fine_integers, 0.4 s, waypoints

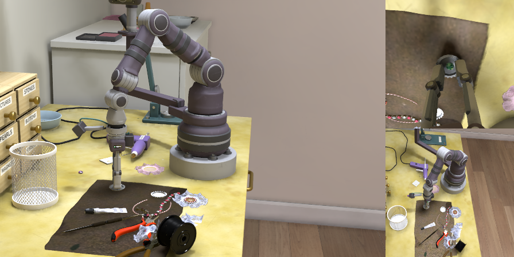R 250 -5 837, 0 0 -100, -44 -90 0, 16. Camera 881 1045 1337, -60 -74 -29, -78 62 4
25033,-535,83687,30604,-7008,-44,1619

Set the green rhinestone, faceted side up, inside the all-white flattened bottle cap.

25043,-544,89500,30606,-7010,-26,4021
